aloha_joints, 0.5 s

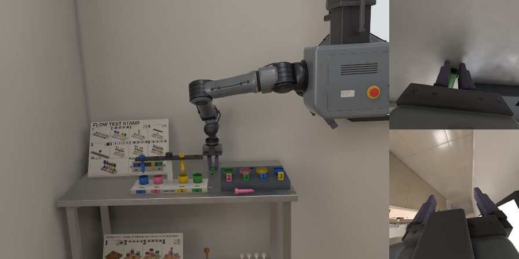R joints 127 -20 -108 117 -72 47 134, 214 -22 255, -11 -57 -81, 98 -18 0, 94. L joints 61 77 -88 92 -63 -7 -88, 382 516 22, 1 0 -100, -19 -98 0, 23. Torso joints 506. Camera -1440 618 606, 98 -1 -20, -2 -100 -5
[1.058, 1.350, -1.539, 1.613, -1.095, -0.125, -1.536, 0.25, 2.222, -0.353, -1.885, 2.036, -1.263, 0.812, 2.347, 1.00, 0.506]

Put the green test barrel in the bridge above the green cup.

[1.041, 1.676, -1.509, 1.900, -0.871, -0.075, -1.643, 0.20, 2.222, -0.353, -1.885, 2.036, -1.263, 0.812, 2.347, 1.00, 0.506]
